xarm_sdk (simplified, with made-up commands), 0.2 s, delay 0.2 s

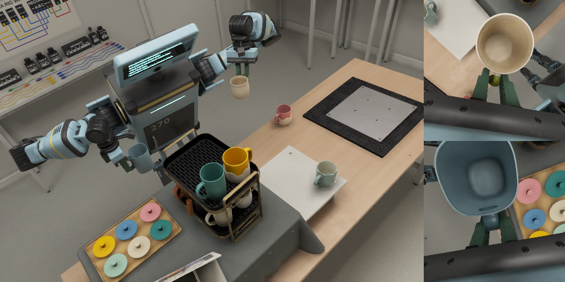R 332 -279 403, 0 11 -99, 100 0 0, 17. L 334 274 516, 17 -20 -96, -77 -64 -1, 19. Base. Camera 1230 -304 1237, -66 29 -69, 53 83 -16
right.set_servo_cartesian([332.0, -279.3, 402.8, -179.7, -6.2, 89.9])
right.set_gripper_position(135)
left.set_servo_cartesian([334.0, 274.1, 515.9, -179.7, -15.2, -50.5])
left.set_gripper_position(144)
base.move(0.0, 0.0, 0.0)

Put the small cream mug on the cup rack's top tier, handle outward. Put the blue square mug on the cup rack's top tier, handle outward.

right.set_servo_cartesian([331.4, -279.1, 403.0, -179.8, -6.3, 89.9])
right.set_gripper_position(4)
left.set_servo_cartesian([333.4, 274.2, 516.0, -179.7, -15.2, -50.5])
left.set_gripper_position(1)
base.move(45.1, -60.0, 4.2)
